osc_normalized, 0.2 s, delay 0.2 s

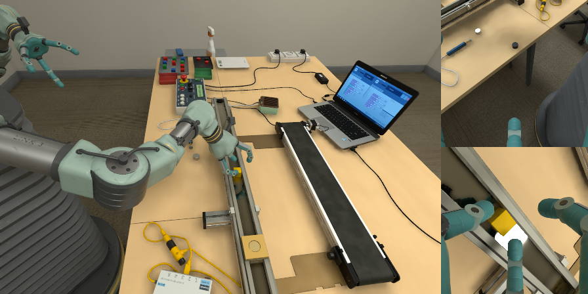R 582 -559 870, 39 -39 -83, -40 -89 23, 50, tips 0 -32 147, 31 18 147, -27 16 146. L 367 49 1081, 9 -87 -48, -87 -30 38, 142, tips 0 82 147, 71 -41 147, -71 -41 147. Camera 105 -823 1448, 59 42 -69, 61 -79 4

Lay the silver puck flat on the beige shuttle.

[-0.026, 0.273, 0.022, -0.012, 0.009, 0.186, 0.33, 0.000, 0.000, 0.000, 0.000, 0.000, 0.000, 0.000, 0.000, 0.000, 0.000, 0.000, 0.000, 0.000, 0.000, 0.000, -1.00, 0.000, 0.000, 0.000, 0.000, 0.000, 0.000, 0.000, 0.000, 0.000]
